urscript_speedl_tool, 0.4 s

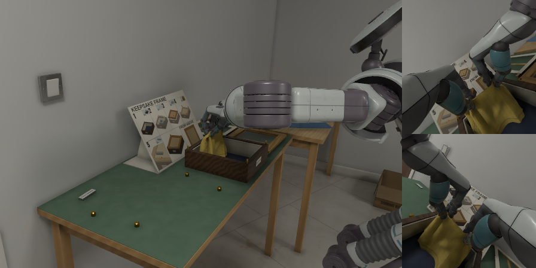R 100 481 1445, -40 91 6, -90 -41 14, 0, tips 22 45 154, 31 63 155, 5 59 151. L 54 477 1364, -28 91 32, 61 42 -67, 0, tips 23 -44 154, 30 -64 155, 4 -60 154. Base. Camera 637, 1 34 94, 100 -3 0

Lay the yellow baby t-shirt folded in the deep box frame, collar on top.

speedl(in_tool([0.008, -0.023, -0.002, 0.00, 0.00, 0.00]), a=5) # right
rq_move(255) # right
set_thumb([0.000, 0.000, 0.000]) # right
set_index([0.000, 0.000, 0.000]) # right
set_middle([0.000, 0.000, 0.000]) # right
speedl(in_tool([0.006, 0.024, -0.002, 0.00, 0.00, 0.00]), a=5) # left
rq_move(255) # left
set_thumb([0.000, 0.000, 0.000]) # left
set_index([0.000, 0.000, 0.000]) # left
set_middle([0.000, 0.000, 0.000]) # left
set_base([0.000, 0.000, 0.000])
